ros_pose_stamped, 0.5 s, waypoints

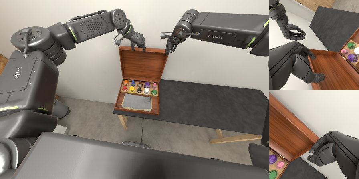R 646 -116 1256, -1 0 -100, 100 0 -1, 5, tips 13 31 104, 18 48 106, 3 48 105, -11 49 102, -23 50 92. L 642 57 1257, 38 0 -93, 1 100 0, 28, tips 13 -11 104, 13 -67 106, 5 -37 63, -8 -34 56, -18 -33 50. Base. Head 8 55. Camera 133 10 1573, 56 8 -82, 14 -99 0
right_pose: {position: {x: 0.6459, y: -0.1164, z: 1.2556}, orientation: {x: -0.706, y: -0.708, z: 0.001, w: 0.002}}
right_gripper: {position: 0.0050}
right_thumb: {thumb_x: 0.0127, thumb_y: 0.0305, thumb_z: 0.1043}
right_index: {index_x: 0.0176, index_y: 0.0481, index_z: 0.1055}
right_middle: {middle_x: 0.0034, middle_y: 0.0482, middle_z: 0.1052}
right_ring: {ring_x: -0.0109, ring_y: 0.0489, ring_z: 0.1017}
right_little: {little_x: -0.0230, little_y: 0.0501, little_z: 0.0920}
left_pose: {position: {x: 0.6416, y: 0.0569, z: 1.2568}, orientation: {x: 0.004, y: 0.982, z: 0.000, w: 0.191}}
left_gripper: {position: 0.0283}
left_thumb: {thumb_x: 0.0128, thumb_y: -0.0110, thumb_z: 0.1043}
left_index: {index_x: 0.0129, index_y: -0.0673, index_z: 0.1056}
left_middle: {middle_x: 0.0050, middle_y: -0.0366, middle_z: 0.0627}
left_ring: {ring_x: -0.0080, ring_y: -0.0343, ring_z: 0.0556}
left_little: {little_x: -0.0178, little_y: -0.0332, little_z: 0.0495}
base: {forward: 0.0000, left: 0.0000, turn_left: 0.000}
head: {pan: 0.141, tilt: 0.961}

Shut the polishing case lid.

right_pose: {position: {x: 0.6403, y: -0.1165, z: 1.2587}, orientation: {x: -0.706, y: -0.708, z: 0.000, w: 0.001}}
right_gripper: {position: 0.0051}
right_thumb: {thumb_x: 0.0121, thumb_y: 0.0302, thumb_z: 0.1051}
right_index: {index_x: 0.0175, index_y: 0.0481, index_z: 0.1055}
right_middle: {middle_x: 0.0034, middle_y: 0.0481, middle_z: 0.1055}
right_ring: {ring_x: -0.0109, ring_y: 0.0494, ring_z: 0.1016}
right_little: {little_x: -0.0229, little_y: 0.0500, little_z: 0.0921}
left_pose: {position: {x: 0.6360, y: 0.0574, z: 1.2598}, orientation: {x: 0.004, y: 0.981, z: 0.000, w: 0.193}}
left_gripper: {position: 0.0281}
left_thumb: {thumb_x: 0.0130, thumb_y: -0.0109, thumb_z: 0.1047}
left_index: {index_x: 0.0130, index_y: -0.0671, index_z: 0.1055}
left_middle: {middle_x: 0.0050, middle_y: -0.0359, middle_z: 0.0622}
left_ring: {ring_x: -0.0080, ring_y: -0.0344, ring_z: 0.0556}
left_little: {little_x: -0.0176, little_y: -0.0333, little_z: 0.0495}
base: {forward: 0.0310, left: 0.0000, turn_left: 0.000}
